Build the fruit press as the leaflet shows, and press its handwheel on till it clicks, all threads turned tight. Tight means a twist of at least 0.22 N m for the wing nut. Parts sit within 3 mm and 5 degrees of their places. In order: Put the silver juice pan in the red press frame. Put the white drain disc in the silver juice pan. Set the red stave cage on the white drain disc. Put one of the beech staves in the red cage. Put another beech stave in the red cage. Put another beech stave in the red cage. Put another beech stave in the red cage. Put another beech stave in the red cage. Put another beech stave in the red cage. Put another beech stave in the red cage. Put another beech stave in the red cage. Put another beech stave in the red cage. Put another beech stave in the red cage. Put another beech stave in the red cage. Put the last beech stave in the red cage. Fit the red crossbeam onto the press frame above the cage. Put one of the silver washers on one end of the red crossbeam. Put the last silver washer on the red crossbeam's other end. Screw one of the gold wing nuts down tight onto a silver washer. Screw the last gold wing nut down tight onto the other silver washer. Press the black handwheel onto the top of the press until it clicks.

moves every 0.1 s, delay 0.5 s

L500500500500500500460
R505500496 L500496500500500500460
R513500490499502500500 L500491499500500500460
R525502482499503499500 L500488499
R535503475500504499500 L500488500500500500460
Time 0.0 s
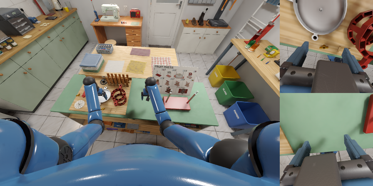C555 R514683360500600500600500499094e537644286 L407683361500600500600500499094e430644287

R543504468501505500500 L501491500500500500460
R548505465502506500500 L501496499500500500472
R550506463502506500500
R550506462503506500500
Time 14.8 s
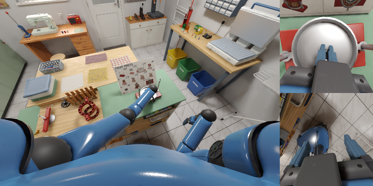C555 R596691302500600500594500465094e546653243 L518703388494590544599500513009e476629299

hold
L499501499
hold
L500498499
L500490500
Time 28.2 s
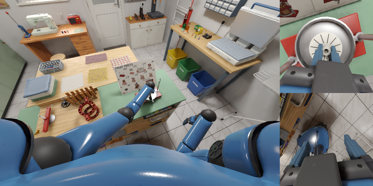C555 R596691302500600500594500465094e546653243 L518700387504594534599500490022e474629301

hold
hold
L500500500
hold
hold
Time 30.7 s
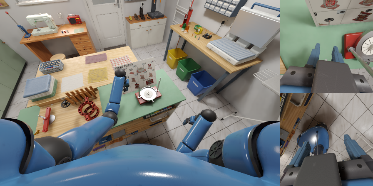C555 R596691302500600500594500465094e546653243 L455677378500599512599498513035e446641294

L444501469501494502500
L444502469501495502500
L448505470501495501500
L454508474501495501500
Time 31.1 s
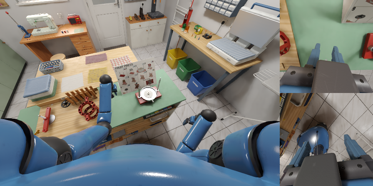C555 R596691302500600500594500465094e546653243 L431677364498599513598499521035e439647282

L464509480501496501500
L476509486501497500500
L487506493
L495503498
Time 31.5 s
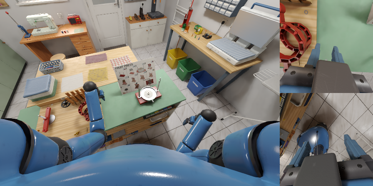C555 R596691302500600500594500465094e546653243 L407678351495599515596500529035e434650272

hold
L500500500
hold
hold
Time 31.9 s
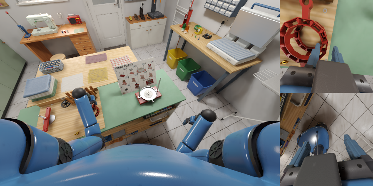C555 R596691302500600500594500465094e546653243 L396681345495599516594499533035e432651268

L500507500
L501514500
L501516499
L500514499
L500508500
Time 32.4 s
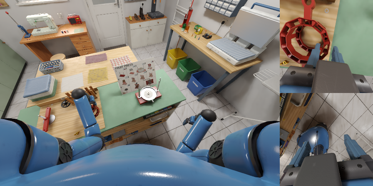C555 R596691302500600500594500465094e546653243 L395681344494599516594500533035e432651268

hold
L500500500
L500500500501499500465
hold
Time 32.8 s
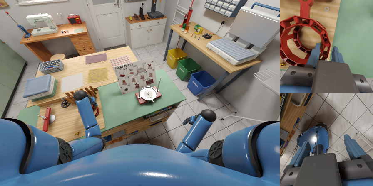C555 R596691302500600500594500465094e546653243 L395688344494599516594500533035e433651266

L500499500500500500500
hold
hold
hold
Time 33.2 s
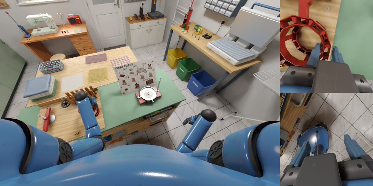C555 R596691302500600500594500465094e546653243 L395689344494598517594500534035e433651265

hold
hold
L500492500
L502484500500501501500
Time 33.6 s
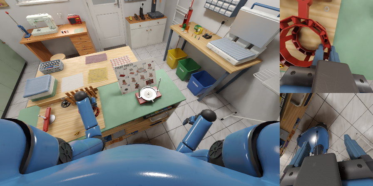C555 R596691302500600500594500465094e546653243 L395688344495598517594499534019e433651265

L509477504500504501500
L520473508499507501500
L532473513499511501500
L542478518500515501500
L549481523500518501500
L553484525500520501500
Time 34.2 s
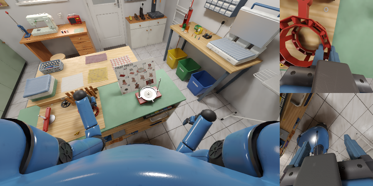C555 R596691302500600500594500465094e546653243 L397683345495598517595499531019e433651267

L555485526501520500500
L555486525501519500500
L555486525501519501500
L556485524501519501500
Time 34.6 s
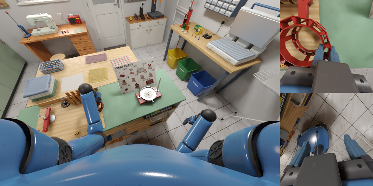C555 R596691302500600500594500465094e546653243 L414674352498599517599500510019e435650273

L556484523501518500500
L555483523501518500500
L555482524501519501500
L555481524501520501500
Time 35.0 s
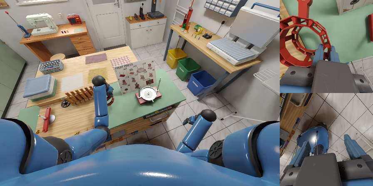C555 R596691302500600500594500465094e546653243 L439668364504598517598500481019e440647282

L554480525501520501500
L553479525501521501500
L553479523503522502500
L554479519505522502500
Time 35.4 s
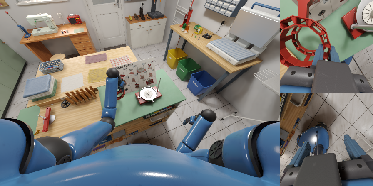C555 R596691302500600500594500465094e546653243 L463662374508598516589500454019e448641294

L555482509505521501500
L554486498504519500500
L550492486502514500500
L544497477500509500500
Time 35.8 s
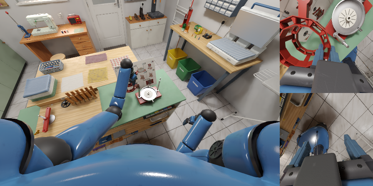C556 R596691302500600500594500465094e546653243 L487654384512598513569501428019e459630307

L535503474499506501500
L526506477498503501500
L517506483497502500500
L510505489
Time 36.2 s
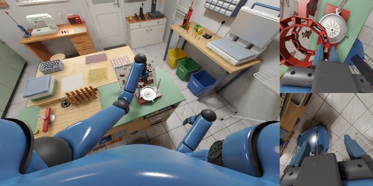C556 R596691302500600500594500465094e546653243 L510649384515598513546504411019e470623310

L504503494499500500500
L501500498500500500500
hold
L499497500502500501500
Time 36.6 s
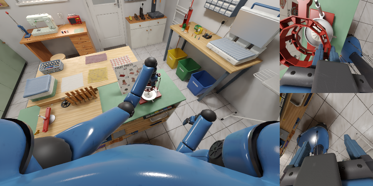C555 R596691302500600500594500465094e545653243 L523651375516598508540501408019e476623307

hold
hold
hold
L500505500501501500500
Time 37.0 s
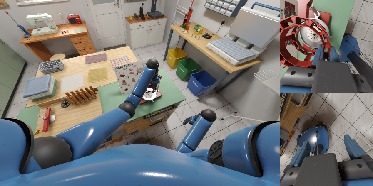C555 R596691302500600500594500465094e546653243 L524653373516599506540499408019e476624306

L500511500501501499500
L499516499
L499517500
L500516500
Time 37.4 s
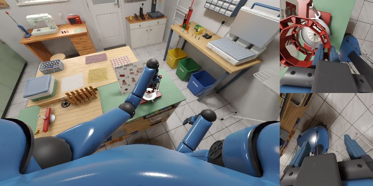C555 R596691302500600500594500465094e546653243 L524652373515599507540500408019e476624306

L500514499
L500513499
L500515500
L499521500
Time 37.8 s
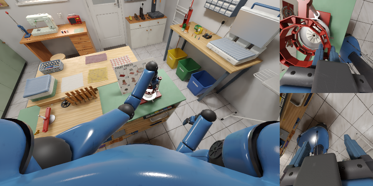C555 R596691302500600500594500465094e546653243 L524660373517598507539499408019e475626304

L499527499
L499528499
L500523500
L500517500
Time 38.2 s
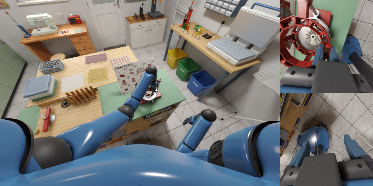C555 R596691302500600500594500465094e546653243 L524667373517598507539500408019e474628303

L500511499
L499504499
hold
hold
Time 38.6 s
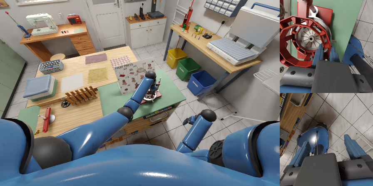C555 R596691302500600500594500465094e546653243 L524678373517598507539499408019e473629301

hold
L500498500501500500500
hold
hold
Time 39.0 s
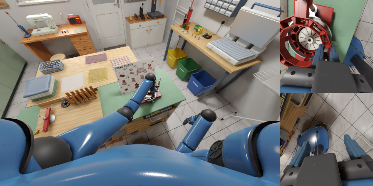C555 R596691302500600500594500465094e546653243 L524682373517598507539500408019e473630301

hold
L500500500500500500515
hold
hold
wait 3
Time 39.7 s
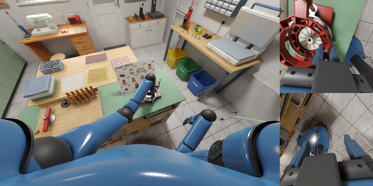C555 R596691302500600500594500465094e546653243 L524682373517598506539499408019e473629301

L500496500
L500488500
L498480501
L493476504500498500500
L486475509500496500500
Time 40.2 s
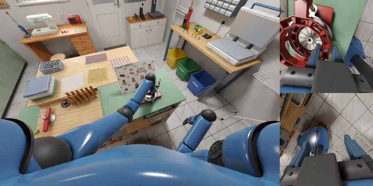C555 R596691302500600500594500465094e546653243 L524682373517598507539500408034e473630301

L476474516500494499500
L466473522501491499500
L457473528501488499500
L449476529501486499500
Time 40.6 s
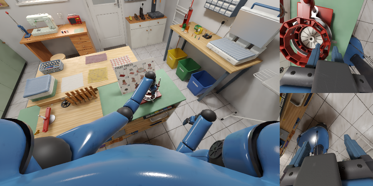C555 R596691302500600500594500465094e546653243 L523675374517598507540500408034e473629302

L443482523501485499500
L440489513500486499500
L438498501499486499500
L437505492499487499500
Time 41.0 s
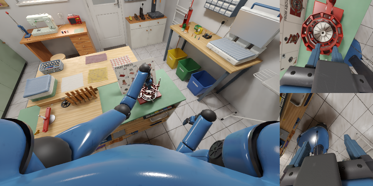C555 R596691302500600500594500465094e546653243 L509663384517598511552500415034e467627307

L437509487499487500500
L437510486499487500500
L438510485499487500500
L438511485500487500500
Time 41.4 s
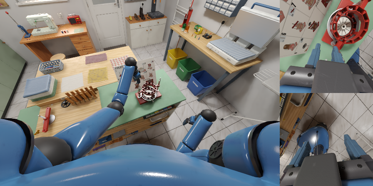C555 R596691302500600500594500465094e546653243 L483658390516598514569499428034e456629308

L438512486500486500500
L438512485501486500500
L438511485502486500500
L438512485502485500500
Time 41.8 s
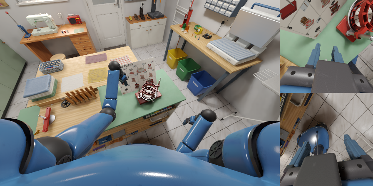C555 R596691302500600500594500465094e546653243 L455662384514598516582497443034e444637301

L438512485502485501500
L440512485503486501500
L446511486504487501500
L455509488503489501500
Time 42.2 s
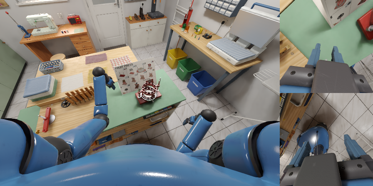C555 R596691302500600500594500465094e546653243 L428668377511597521592497462034e434641293

L468506492502492501500
L481504495501495501500
L492501498501497501500
hold
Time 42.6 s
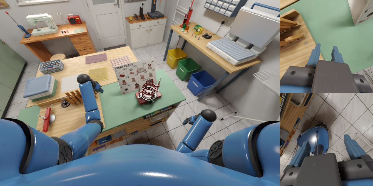C555 R596691302500600500594500465094e546653243 L402673371506596527598499483034e426644286

hold
hold
hold
B502500500
